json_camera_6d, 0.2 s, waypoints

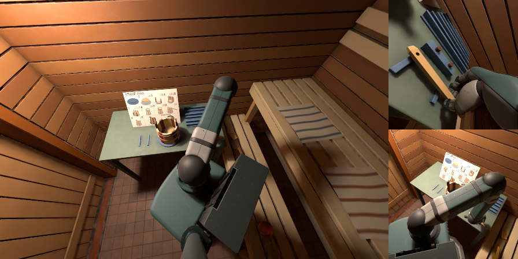R 167 70 1047, 30 54 79, 3 -83 56, 12, tips 15 32 124, 24 59 125, 6 59 125. Base. Head -55 56. Camera 1746, 0 -56 -83
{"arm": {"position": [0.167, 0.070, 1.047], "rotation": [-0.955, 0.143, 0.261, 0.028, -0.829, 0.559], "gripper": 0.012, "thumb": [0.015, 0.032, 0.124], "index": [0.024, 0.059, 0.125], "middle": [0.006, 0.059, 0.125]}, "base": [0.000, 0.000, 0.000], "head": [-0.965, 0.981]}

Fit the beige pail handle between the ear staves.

{"arm": {"position": [0.167, 0.053, 1.021], "rotation": [-0.955, 0.143, 0.260, 0.028, -0.828, 0.560], "gripper": 0.001, "thumb": [0.017, 0.054, 0.116], "index": [0.022, 0.047, 0.121], "middle": [0.005, 0.048, 0.120]}, "base": [0.000, 0.000, 0.000], "head": [-0.964, 0.981]}
